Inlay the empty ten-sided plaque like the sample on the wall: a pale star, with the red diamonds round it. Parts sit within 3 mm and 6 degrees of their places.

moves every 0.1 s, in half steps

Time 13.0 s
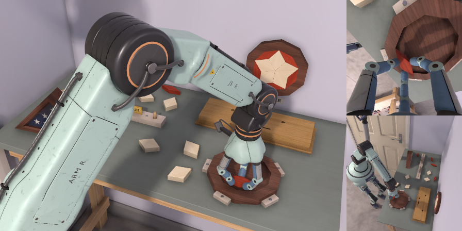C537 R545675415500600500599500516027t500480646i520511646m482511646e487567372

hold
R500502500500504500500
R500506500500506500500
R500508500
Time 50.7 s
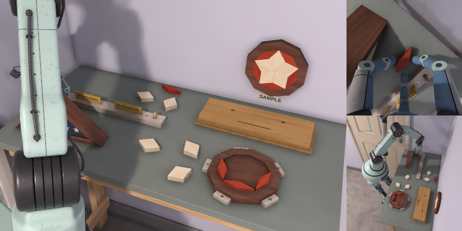C537 R404680504500600500529500596044t500470646i526514647m474515646e432567440

R500522500
R500514500
R500508500
R500502500
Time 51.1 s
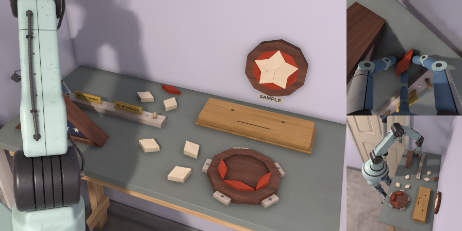C537 R404683504500600500529500596044t500470646i526514647m474515646e432568441

hold
hold
Rt500505500i495498500m504498500
Rt500509500
Rt500504500m504498500
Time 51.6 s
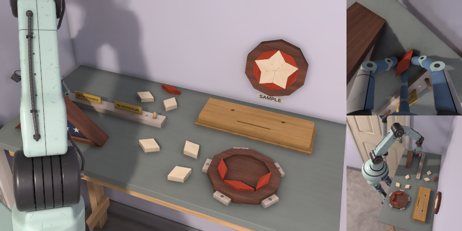C537 R404682504500600500529500596035t500476646i522513647m477513646e432568441

Rt500504500i495497500m504498500
Rt500502500m504498500
Ri497498499m502499499
Rt500505498i494496497m506497497
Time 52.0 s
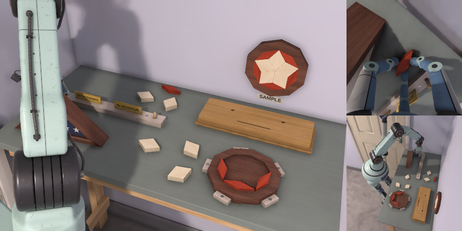C537 R404682504500600500529500596030t500477647i519511647m480512646e432568441

hold
Rt500506498i494496497m505496498
Ri495496498
Rt500506498m503496499
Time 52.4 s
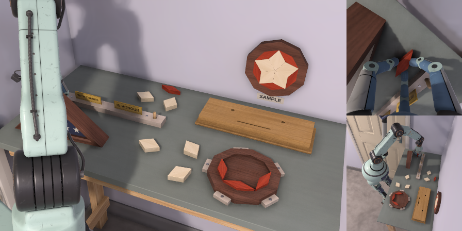C537 R404682504500600500529500596027t500478646i517511646m482511645e432568441

Ri496496498
hold
R500498500
R500488500
